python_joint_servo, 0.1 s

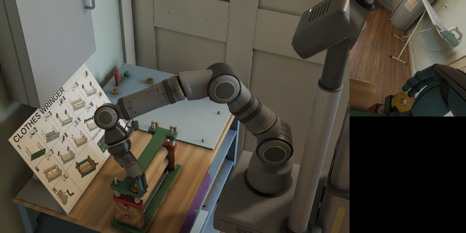R joints -15 31 18 78 24 89 -119, 375 269 187, 0 1 -100, -84 54 0, 37, tips 13 15 104, 18 64 106, 3 65 106. Torso joints 429. Base. Camera -86 1102 1249, 29 -70 -65, -93 -38 -1
arm.servo_j([-0.267, 0.542, 0.319, 1.364, 0.421, 1.548, -2.075])
arm.gripper.move(0.037)
arm.move_thumb(0.013, 0.015, 0.104)
arm.move_index(0.018, 0.064, 0.106)
arm.move_middle(0.003, 0.065, 0.106)
torso.move(0.429)
base.move(0.000, 0.000, 0.000)

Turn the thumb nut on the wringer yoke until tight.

arm.servo_j([-0.309, 0.656, 0.355, 1.200, 0.294, 1.729, -2.237])
arm.move_index(0.017, 0.064, 0.106)
